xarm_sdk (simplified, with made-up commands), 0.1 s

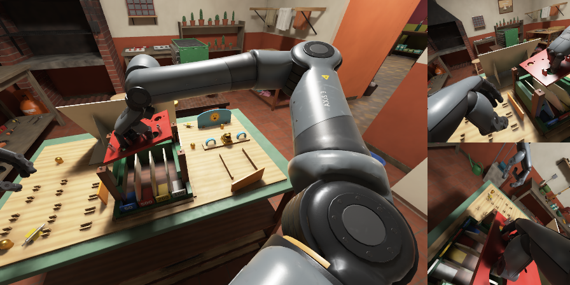R 558 -125 226, 3 -24 -97, 49 85 -20, 22, tips 17 20 122, 26 72 123, 6 45 64, -14 43 56. L 591 147 246, -16 -39 -91, -93 37 0, 30, tips 16 -24 124, 26 -70 125, 6 -70 125, -13 -40 66. Base. Head -39 40. Camera 118 -52 554, 59 -49 -64, -64 -77 0
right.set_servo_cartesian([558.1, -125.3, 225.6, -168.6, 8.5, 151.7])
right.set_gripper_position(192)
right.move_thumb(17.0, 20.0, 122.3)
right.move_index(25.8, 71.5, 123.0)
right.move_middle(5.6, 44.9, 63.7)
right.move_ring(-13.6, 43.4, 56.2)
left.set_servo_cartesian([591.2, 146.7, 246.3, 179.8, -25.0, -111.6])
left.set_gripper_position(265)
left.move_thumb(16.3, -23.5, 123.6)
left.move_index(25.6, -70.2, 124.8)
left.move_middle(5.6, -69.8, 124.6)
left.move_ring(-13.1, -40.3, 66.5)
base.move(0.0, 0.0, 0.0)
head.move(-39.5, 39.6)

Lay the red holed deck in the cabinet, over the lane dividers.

right.set_servo_cartesian([559.2, -125.9, 219.4, -169.1, 8.9, 151.7])
right.set_gripper_position(59)
right.move_thumb(21.9, 48.2, 115.1)
right.move_index(23.8, 45.0, 114.9)
right.move_middle(5.6, 44.6, 64.0)
right.move_ring(-13.5, 43.4, 56.1)
left.set_servo_cartesian([590.1, 144.8, 247.3, 179.9, -24.9, -111.6])
left.set_gripper_position(262)
left.move_thumb(16.4, -23.5, 123.6)
left.move_index(25.8, -69.5, 124.8)
left.move_middle(5.6, -69.9, 124.5)
left.move_ring(-13.3, -40.6, 66.3)
